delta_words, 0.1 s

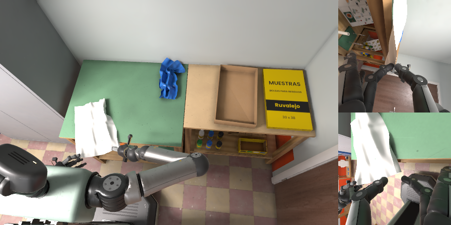R -380 1309 391, -55 75 36, 81 58 4, 29, tips 0 -24 145, 23 101 131, 0 23 147, -23 102 129. L -633 1317 347, 77 10 63, 1 -99 14, 0, tips 0 9 147, 23 -89 140, 0 -8 149, -23 -78 145. Base. Camera 2150, -6 90 43, 100 6 0

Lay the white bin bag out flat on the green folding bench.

R left 7 down 3 away 10 tipnear 3 cw 4 tipright 6 open 1t500501500i500503497m500500500r500500500 L right 0t500484492i500499500m500523488r500500500 B500500500
